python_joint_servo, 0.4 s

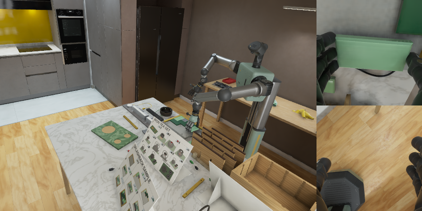R joints 98 65 -118 127 -62 -33 -124, 488 -320 154, 42 -9 -91, -1 -100 9, 114, tips 0 -66 145, 23 65 147, 0 65 146, -23 65 147. L joints 87 21 -117 86 -62 -2 -168, 535 122 48, 1 1 -100, -81 -59 -1, 98, tips 0 63 145, 23 -53 146, 0 -53 146, -23 -53 147. Torso joints 893. Base. Camera 960 1631 1080, -5 -88 -47, -100 3 7
right.servo_j([1.707, 1.131, -2.057, 2.214, -1.077, -0.582, -2.167])
right.gripper.move(0.114)
right.move_thumb(0.000, -0.066, 0.145)
right.move_index(0.023, 0.065, 0.147)
right.move_middle(0.000, 0.065, 0.146)
right.move_ring(-0.023, 0.065, 0.147)
left.servo_j([1.516, 0.368, -2.047, 1.505, -1.074, -0.030, -2.940])
left.gripper.move(0.098)
left.move_thumb(0.000, 0.063, 0.145)
left.move_index(0.023, -0.053, 0.146)
left.move_middle(0.000, -0.053, 0.146)
left.move_ring(-0.023, -0.053, 0.147)
torso.move(0.893)
base.move(0.000, 0.000, 0.000)

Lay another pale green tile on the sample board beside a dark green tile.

right.move_middle(0.000, 0.065, 0.147)
left.servo_j([1.500, 0.349, -2.052, 1.473, -1.062, -0.030, -2.949])
left.gripper.move(0.083)
left.move_thumb(0.000, 0.040, 0.146)
left.move_index(0.023, -0.040, 0.147)
left.move_middle(0.000, -0.040, 0.147)
left.move_ring(-0.023, -0.040, 0.147)
